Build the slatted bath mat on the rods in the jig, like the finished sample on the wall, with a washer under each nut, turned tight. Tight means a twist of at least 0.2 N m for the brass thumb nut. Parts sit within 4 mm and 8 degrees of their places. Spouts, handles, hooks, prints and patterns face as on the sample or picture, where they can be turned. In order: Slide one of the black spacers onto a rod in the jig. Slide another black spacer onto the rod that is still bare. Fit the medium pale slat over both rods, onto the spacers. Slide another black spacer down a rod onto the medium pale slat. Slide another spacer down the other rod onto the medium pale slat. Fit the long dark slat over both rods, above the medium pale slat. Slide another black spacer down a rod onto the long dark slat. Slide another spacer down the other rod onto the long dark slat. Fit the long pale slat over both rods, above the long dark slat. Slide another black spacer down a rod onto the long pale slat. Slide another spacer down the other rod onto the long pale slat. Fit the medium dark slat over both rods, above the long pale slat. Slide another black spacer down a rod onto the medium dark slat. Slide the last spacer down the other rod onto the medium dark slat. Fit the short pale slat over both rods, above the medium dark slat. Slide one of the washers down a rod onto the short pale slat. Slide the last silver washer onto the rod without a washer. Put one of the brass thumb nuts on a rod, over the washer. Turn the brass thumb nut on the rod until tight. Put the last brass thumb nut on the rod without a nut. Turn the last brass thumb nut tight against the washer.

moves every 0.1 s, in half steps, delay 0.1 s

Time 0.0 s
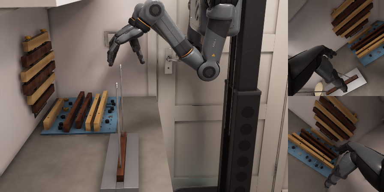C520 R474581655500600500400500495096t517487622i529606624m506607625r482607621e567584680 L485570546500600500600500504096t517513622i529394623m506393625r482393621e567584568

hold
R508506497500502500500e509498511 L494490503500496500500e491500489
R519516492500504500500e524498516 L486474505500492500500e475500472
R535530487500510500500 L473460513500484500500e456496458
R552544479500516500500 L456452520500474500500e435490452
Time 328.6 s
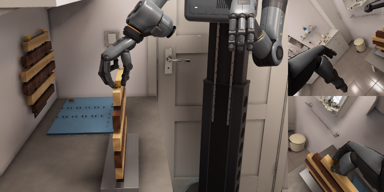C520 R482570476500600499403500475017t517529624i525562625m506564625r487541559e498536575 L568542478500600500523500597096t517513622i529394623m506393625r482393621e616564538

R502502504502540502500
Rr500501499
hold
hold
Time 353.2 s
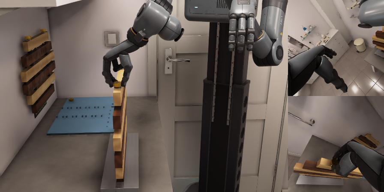C520 R482570477500600500405500533014t515531622i525565624m506558623r486543556e515524560 L568542478500600500523500597096t517513622i529394623m506393625r482393621e616564538

hold
R500500500500490500500t504512497i499492498m500496498
R500500502500476500500t499500500i500499500m500500501
R500498502500462500500t500499500i500501500m500501500e455540536
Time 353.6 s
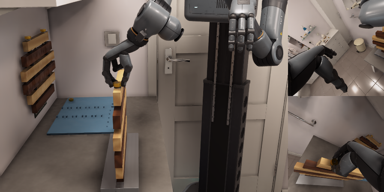C520 R482570477500600500404500527015t516530623i525565625m506558623r486543556e514525561 L568542478500600500523500597096t517513622i529394623m506393625r482393621e616564538

R498500500500448500500t500499500i500501500m500502500
R496500498500430498500t500498500i500501500m500503500
R498498498500416498500t500497500i500502500m500503500
R498498500500422500500t500492500i501507499m500511500r500498504e439528560
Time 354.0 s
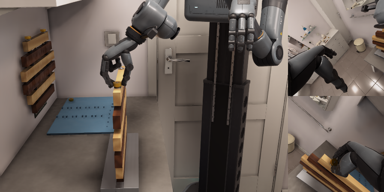C520 R481570478500600500402500481020t515527623i525568625m506561624r486543556e503535571 L568542478500600500523500597096t517513622i529394623m506393625r482393621e616564538

R500500500498440500500t501493500i501507499m500512500r500497506
R504500498498466500500t501496501i500504500m500508501r500498508
R508500495500488500500i500499501
Ri500498500r500500504
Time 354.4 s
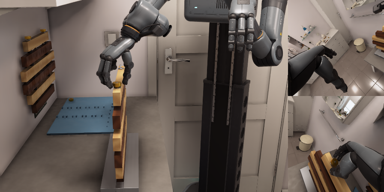C520 R482570477500600500416499446036t516521623i526574625m506572624r487540563e494539580 L568542478500600500523500597096t517513622i529394623m506393625r482393621e616564538

Ri500498500
Rr500500502
hold
hold
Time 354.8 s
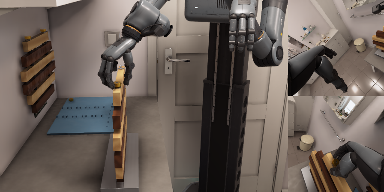C520 R483571477500600500416500446034t516521624i526572625m506572625r487540566e494539580 L568542478500600500523500597096t517513622i529394623m506393625r482393621e616564538

hold
R498500500t501506500i499495500m500495500
R494500501
Rt500506500i499494500m500495500
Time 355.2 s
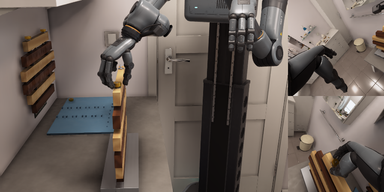C520 R482571477500600500416500446029t517524624i526570625m506569625r487540567e494539580 L568542478500600500523500597096t517513622i529394623m506393625r482393621e616564538

R496500502500502500500t500505500i499494500m500495500
R498500502500516500500t500504500i499494500m500495500
R500500502500532500500t500500499i500499500m500495500
R502500502500538500500t500502499i500497499m500499499
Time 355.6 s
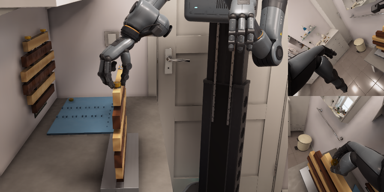C520 R481571477500600500412500453020t517528624i525565626m506564625r487540567e495539579 L568542478500600500523500597096t517513622i529394623m506393625r482393621e616564538

R504500500500538500500t501513497i499492498m500496498r500500499
R502500500500536500500t503523493i499487496m500492496r500500497
R500500502500534500500t505529490i499483495m500488495
R500500502502532500500i499483494r500500497
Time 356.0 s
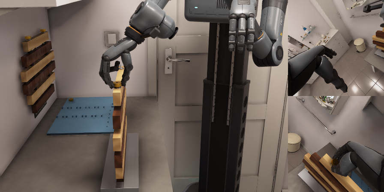C520 R482571477500600499402500480017t515530623i525565625m506563624r487540565e501537573 L568542478500600500523500597096t517513622i529394623m506393625r482393621e616564538

R502500504502530500500t506526490r500500497
R502500504500528500500r500500497
R500500504500526500500t508526490r500500497
R500500504500518500500
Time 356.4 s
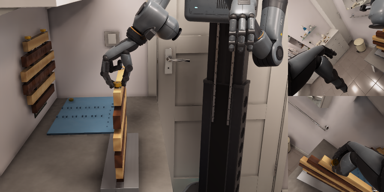C520 R482571477500600499400500502016t512531623i525565625m506562624r487540561e506533568 L568542478500600500523500597096t517513622i529394623m506393625r482393621e616564538

R500500504500512500500t510526490r500501497
R500500502500510500500
R500500500502508500500
R502500500500508500500i498482494m500491496r500501498
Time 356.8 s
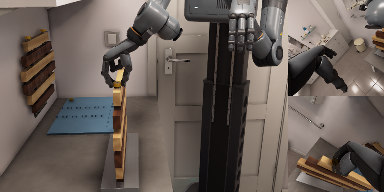C520 R481571477500600500401500511015t514531623i525565625m506560623r487541558e509531566 L568542478500600500523500597096t517513622i529394623m506393625r482393621e616564538

R502500500500508500500
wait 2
Rt510525491m500492497r500501500
hold
R500500498500502500500
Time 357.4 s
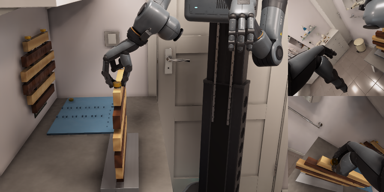C520 R482571478500600500401500515014t514532623i525565625m506559623r486543556e510530564 L568542478500600500523500597096t517513622i529394623m506393625r482393621e616564538

R500500498500512500500
R502500498500520500500
R502500498500516500500t510525490i498481493m500496497
hold
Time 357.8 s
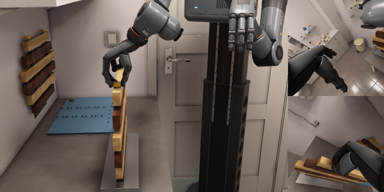C520 R482571478500600500403500524013t515532623i525566625m506557623r486543556e512528563 L568542478500600499523500597096t517513622i529394623m506393625r482393621e616564538

hold
hold
R500500498500512500500
R502500498500520500500
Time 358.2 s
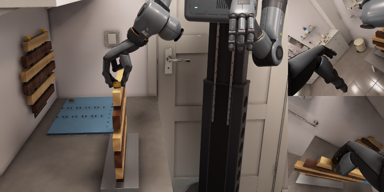C520 R481571478500600500403500526012t515533623i525566625m506557622r486543556e513527562 L568542478500600499523500597096t517513622i529394623m506393625r482393621e616564538

R502500498500516500500t511524491i498479493m500497500
hold
hold
hold
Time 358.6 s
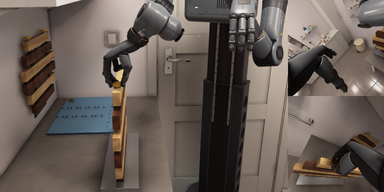C520 R482570477499600500406500535012t516533623i525566625m506557623r486543556e516523559 L568542478500600500523500597096t517513622i529394623m506393625r482393621e616564538

R500500500500490500500t508519494i498484495m500498499
R502500502500476500500t503506499i499494499m500500499
R500500502500462498500t500499500i500501500m500501500e455542536
R498500500500448498500t499499500i500501500m500502501
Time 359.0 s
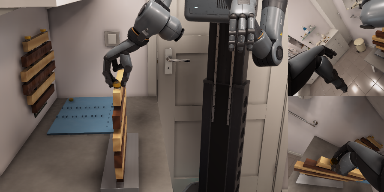C520 R482570478500600499402500522014t517532623i525568626m506557622r486543556e513527562 L568542478500600500523500597096t517513622i529394623m506393625r482393621e616564538

R496500498500428500500t499498500i500501500m500503501
R498498498500414500500t499498499i500501499m500504500
R500498496498422500500t500495500i500503499m500510501r500499502e439528560
R498502498500440500500t501491500i501506499m500513501r500499505
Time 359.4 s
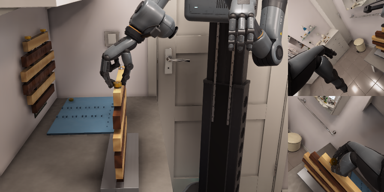C520 R482570478500600500405500467019t516529623i526570625m506560623r486543556e501537574 L568542479500600500523500597096t517513622i529394623m506393625r482393621e616564538

R499500494500466500500t501493501i500503500r500499505
R503498490500488498500i500499500m500507501r500499505
Rm500502501r500499505
R502500498500500500500r500499504
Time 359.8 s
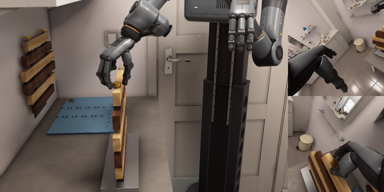C520 R482570476500600500415500447034t516522624i526573625m506572624r487541563e495538579 L568542478500600500523500597096t517513622i529394623m506393625r482393621e616564538

R498500500r500499503
hold
hold
hold
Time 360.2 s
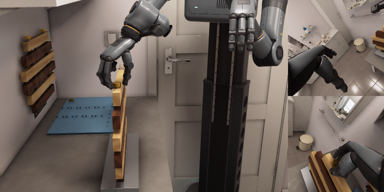C520 R482570476500600500415500447034t516522624i526572625m506572625r487540566e495538579 L568542478500600500523500597096t517513622i529394623m506393625r482393621e616564538

R498500502t500505500i499494500m500495500
R494500503
Rt500505500i499494500m500495500
R498500502500502500500t500505500i499493500m500495500
R500500502500516500500i499493500m500495500
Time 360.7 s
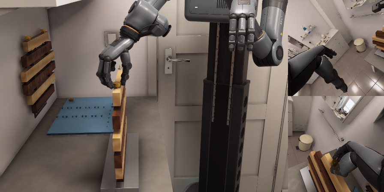C520 R481570477500600500415500447024t517526624i525566625m506567625r487540566e495538579 L568542478500600500523500597096t517513622i529394623m506393625r482393621e616564538

R502500500500532500500t500499500i500498500m500494500
R502500500500538500500i500499499m500494500
R502502502500538500500m500494500
R502500502500536500500t502510498i499493498m500498498
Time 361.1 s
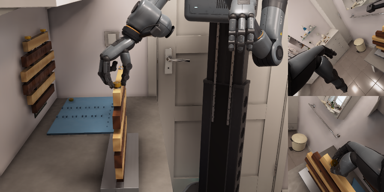C520 R481570477500600500406500465021t516525624i525564625m506561625r487540566e498537576 L568542478500600500523500597096t517513622i529394623m506393625r482393621e616564538

R502500500500534500500t503521495i499488497m500496497r500500498
R502500500500532502500t504530490i499483495m500492495r500500497
R502500500502530502500t505527491
R502500500502528500500t506528490i498481493m500490495r500500497
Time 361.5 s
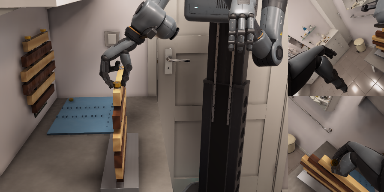C520 R481570477500600499400500491017t514528623i525564625m506560624r487540565e504534570 L568542478500600500523500597096t517513622i529394623m506393625r482393621e616564538

R502500502500526500500t507527490r500500497
R500500502500524500500r500500497
R500500502500522500500t509527490r500500497
R502500500500514500500
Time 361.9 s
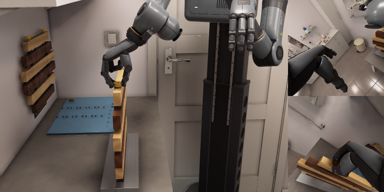C520 R481570477499600500401500511015t512529623i525563625m506559624r487540561e510530565 L568542478500600500523500597096t517513622i529394623m506393625r482393621e616564538

Rr500501497
hold
hold
R500500500500510498500t510527491r500501499
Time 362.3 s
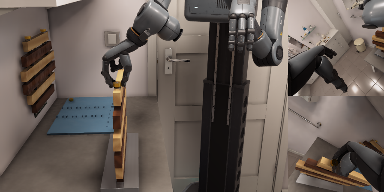C520 R481570477499600500402499518015t512530623i525563625m506559623r487541558e511528563 L568542478500600500523500597096t517513622i529394623m506393625r482393621e616564538

R500500500500520498500
R502500500500516500500
Rt511527490r500501500
hold
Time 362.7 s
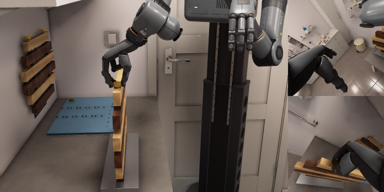C520 R481570477500600500404500527014t512530623i525563625m506559623r487542557e514526561 L568542478500600499523500597096t517513622i529394623m506393625r482393621e616564538

hold
R500500498500512500500
R502500496500520500500
R504500496500514500500t512526490i498480493m500494497e518470480
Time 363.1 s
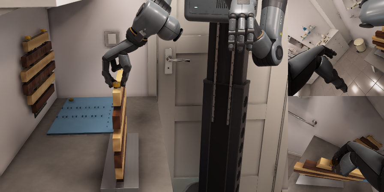C520 R481570477500600499405500530013t513530623i525563625m506557623r486543557e515524560 L568542479500600499523500597096t517513622i529394623m506393625r482393621e616564538

R504500496500506500500
R500500496
hold
R500500496500498500500t509519494i499484495m500496499
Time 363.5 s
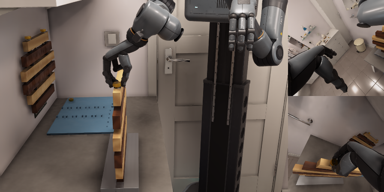C520 R481570477500600500407500536013t514531623i525564626m506556622r486543557e517521558 L568542478500600499523500597096t517513622i529394623m506393625r482393621e616564538

R502500500500490500500t503507499i499494499m500499500
R502500502500478500500t500499500i500501500m500501500
R500500502500462500500t500499500
R498500502500448498500t500498499i500501499m500502499e442550547
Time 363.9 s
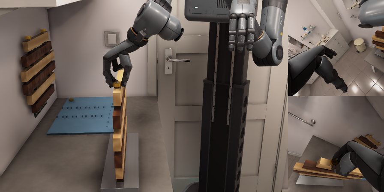C520 R482570477499600500404500528015t514530623i525566626m506557623r486543557e513525561 L568542478500600500523500597096t517513622i529394623m506393625r482393621e616564538

R496498500500428498500t500498500i500501500m500503500
R498498498500414500500t500495500i500504499m500508501r500499501
R500500500498422500500t502492501i501508499m500513502r500499505
R500500500498440500500t502494501i501505499r500499505
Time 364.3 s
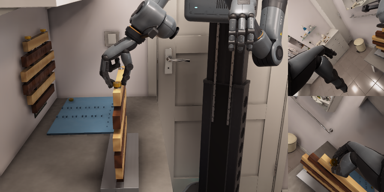C520 R481570478500600500403500476021t514527623i525569626m506561623r486542557e500536573 L568542478500600500523500597096t517513622i529394623m506393625r482393621e616564538

R496498496500466500500i500502500r500499505 L500500500
R495500490500488500500t501500500i500499500r500499505 L500500500
Rt501500500r500499504
R502500496i500499500
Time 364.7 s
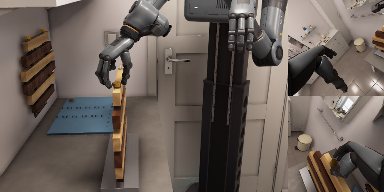C520 R481570477500600500414499449035t516521624i526573625m506572624r487541564e495538579 L568542478500600499523500597096t517513622i529394623m506393625r482393621e616564538

Rr500500501e494494501 L502500500
Rr500500501
hold
Rt500504500i500496500m500498500
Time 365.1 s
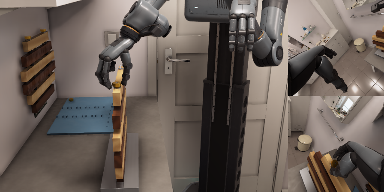C520 R481570476500600500414499449035t516521624i526573625m506572624r487540566e494537579 L568542478500600500523500597096t517513622i529394623m506393625r482393621e616564538

Rt500506500i499494500m500495500
R500500502i499494500
Rt500505500i499494500m500495500
R500500502500502500500t501500500i499494500m500495500
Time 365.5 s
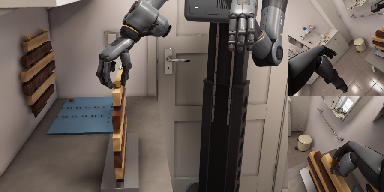C520 R481570476500600500414500449025t516525624i525567625m506568624r487540567e494537579 L568542478500600500523500597096t517513622i529394623m506393625r482393621e616564538

R500500502500516500500i499493500m500495500
R500500500500532500500i500499499m500495500
R502502500500538500500m500495500
R504502502502538500500m500495500
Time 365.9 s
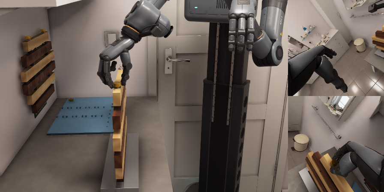C520 R481570477500600499408500460021t517525624i525563626m506562625r487540567e496537577 L568542478500600500523500597096t517513622i529394623m506393625r482393621e616564538

R502500502502536500500t500508498i500495499m500498499
R502500502500534500500t501518496i499489498m500495497r500500498
R500500500500532500500t503527492i499485496m500491495r500500497
R500500500500530500500t503521494i499487496m500493496
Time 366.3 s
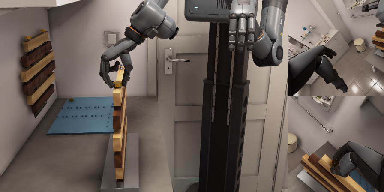C520 R481571477500600500401500487018t516526623i525563625m506560624r487540566e503534571 L568542478500600500523500597096t517513622i529394623m506393625r482393621e616564538

R502500502500526500500t504519495r500500497
R502500502500526500500t506521493i499486495m500492496r500500497
R502500502500524500500t507524492i499485495m500491496r500500497
R502500502502522500500t508527490i499484494m500490495r500500497
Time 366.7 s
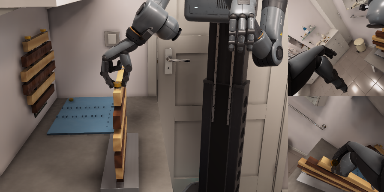C520 R481571477500600499400500509016t513528623i525563625m506559623r487540562e508530566 L568542478500600500523500597096t517513622i529394623m506393625r482393621e616564538

R500500500502514500500t508526491
Ri499483494m500491496r500501497
Rt509525491
hold
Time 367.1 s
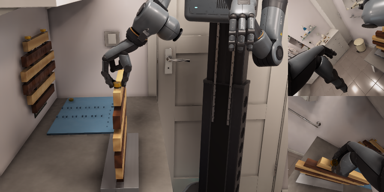C520 R481571477500600500402500519015t513529623i525562625m506558623r487541559e511527563 L568542478500600500523500597096t517513622i529394623m506393625r482393621e616564538

Rr500501499
hold
R502500498
hold
Rt510525491r500501499
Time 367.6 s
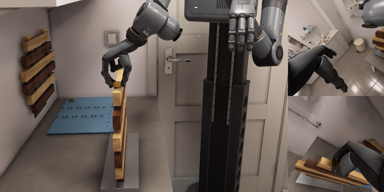C520 R481571477500600500402500519015t514529623i525563625m506558623r487542557e511527563 L568542478500600500523500597096t517513622i529394623m506393625r482393621e616564538

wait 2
R502500498500512500500
R502500498500522500500
R504500498500516500500
Rt511526491
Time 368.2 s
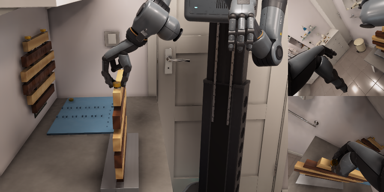C520 R481570477500600500404500527015t514529623i525562625m506559623r486543556e514525561 L568542478500600499523500597096t517513622i529394623m506393625r482393621e616564538

hold
R500500498
R500500498500504500500
R502502496500512500500
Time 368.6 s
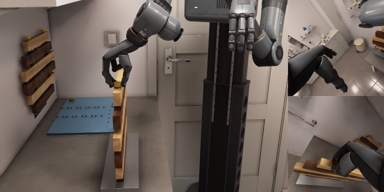C520 R481570477500600500404500529015t515529623i525562625m506559623r486543556e514524560 L568542478500600499523500597096t517513622i529394623m506393625r482393621e616564538

R504502496500520500500
R504500498500516500500
hold
hold
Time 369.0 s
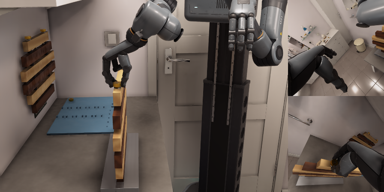C520 R481570477499600500407499538015t515529623i525563625m506559623r486543556e519519557 L568542479500600499523501597096t517513622i529394623m506393625r482393621e616564538

hold
hold
Rt511526490m500491496
Rt510523493i499484495m500492497
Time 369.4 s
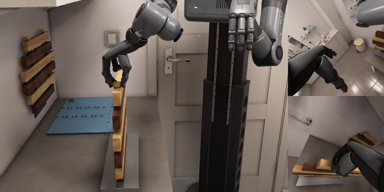C520 R481570477500600500408500538015t515529623i525563625m506559623r486543556e520518557 L568542478500600499523500597096t517513622i529394623m506393625r482393621e616564538

R504500500500494498500t505511498i499493498m500496499e473518515
R502500502498482498500t499500500i500500499m500500499e452544528
R500500504498464500500t499499500i500501500m500501500
R498500502500448500500t500499500i500501500m500502500 L498500500
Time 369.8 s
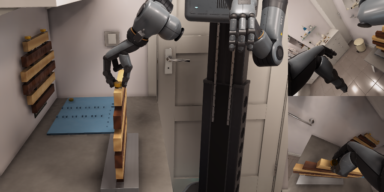C520 R482570477500600500405500532017t516527624i525563625m506559624r486543556e514523560 L568542478500600500523500597096t517513622i529394623m506393625r482393621e616564538

R498500502500426500500t500498500i500501500m500502500
R498498502500408500500t500496500i500503500m500504500e419546576
R496498502500410500500t501493499i501508499m500511500r500498504
R496500502500426500500t501495500m500510501r500497506 L498500502
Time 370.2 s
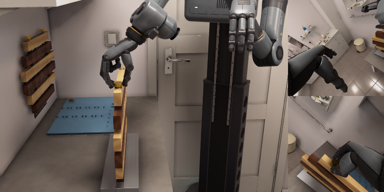C520 R482570477499600500403499477023t515525624i525567625m506562624r486543556e499535573 L568542478500600500523500597096t517513622i529394623m506393625r482393621e616564538

R496500496498452498500t501498500i500503500r500498507
R495500490500480498500t501501500r500499506
R499500490500496500500i500499500r500500504 L504500498
Rr500500503 L504500498
